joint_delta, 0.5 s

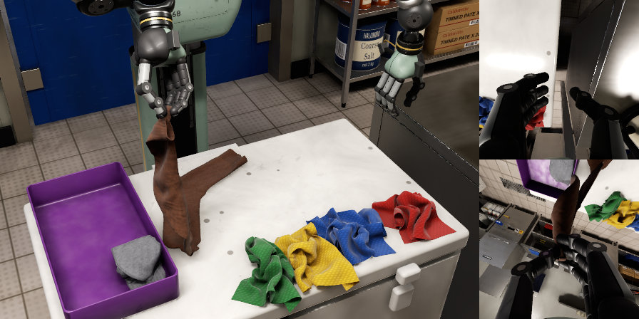R joints 146 35 -127 109 -69 0 49, 636 -256 1200, 63 -18 -75, -17 91 -37, 0, tips 0 -6 143, 23 5 144, 0 12 147, -23 4 145. L joints 128 46 -135 93 -73 24 41, 555 368 1003, 0 1 -100, 0 100 1, 34, tips 0 26 145, 23 -25 147, 0 -25 147, -23 -25 147. Torso joints 715. Base. Camera 1524 -527 1780, -72 34 -60, 43 90 0

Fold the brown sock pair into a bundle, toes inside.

R502508496583489485584499t500505498i500500500m500493498r500501500 L499500500500501499500499t500500500i500500500m500500500r500500500 B500500500
